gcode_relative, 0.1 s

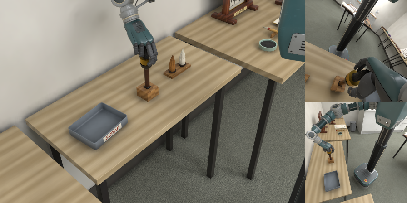R 529 -227 176, -1 0 -100, -80 60 0, 56, tips 15 11 124, 24 82 125, 6 82 126, -10 42 60, -22 40 54. Base. Camera 129 788 892, 27 -71 -65, -94 -33 -3

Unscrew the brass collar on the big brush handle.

G91 G1 X-0.3 Y0.1 Z-0.1 A-0.3 B0.0 C-11.3 S55.5
M100 (little) -0.4 0.3 1.6
